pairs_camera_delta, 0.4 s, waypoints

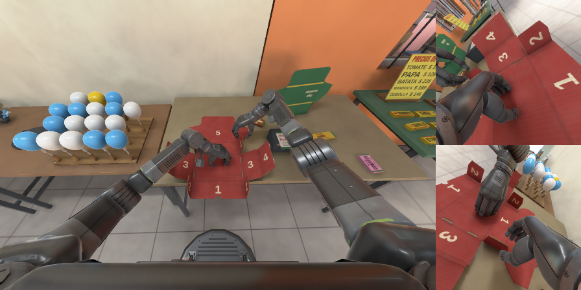R 126 -44 740, 0 70 72, -100 0 0, 34, tips 15 23 124, 21 72 125, 4 71 125, -12 71 122, -27 73 109. L 6 94 715, 0 63 78, -99 14 -11, 47, tips 15 -16 124, 21 -77 125, 4 -78 125, -12 -78 122, -28 -80 110. Base. Head 0 50. Camera 633, 0 -63 -78

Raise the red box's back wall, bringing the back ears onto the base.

R: position x=+1 y=+16 z=+16 grip=-10 thumb thumb_x=+0 thumb_y=+5 thumb_z=+0 index index_x=+0 index_y=-6 index_z=+0 middle middle_x=+0 middle_y=-7 middle_z=+0 ring ring_x=+0 ring_y=-7 ring_z=+0 little little_x=+0 little_y=-5 little_z=+0 | L: position x=-1 y=+5 z=+4 rotation rx=-0.1 ry=+0.1 rz=-0.1 grip=+1 thumb thumb_x=+0 thumb_y=+0 thumb_z=+0 index index_x=+0 index_y=-4 index_z=+0 middle middle_x=+0 middle_y=+0 middle_z=+0 ring ring_x=+0 ring_y=+0 ring_z=+0 little little_x=+0 little_y=+0 little_z=+0 | base forward=+0 left=+0 turn_left=+0.0 | head pan=+0.1 tilt=-0.2
